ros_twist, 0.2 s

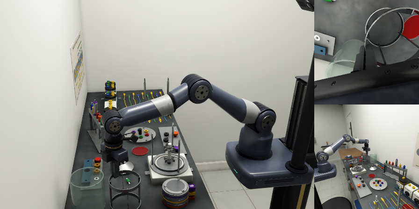R 694 149 1005, 1 0 -100, -60 80 -1, 1. Base. Camera 673 1135 1713, -13 -91 -39, -99 14 0

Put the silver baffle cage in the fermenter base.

twist: {linear: {x: -0.073, y: -0.080, z: 0.201}, angular: {x: 0.00, y: 0.04, z: -0.10}}
gripper: {position: 0.000}
cmd_vel: {linear: {x: 0.000, y: 0.000}, angular: {z: 0.00}}
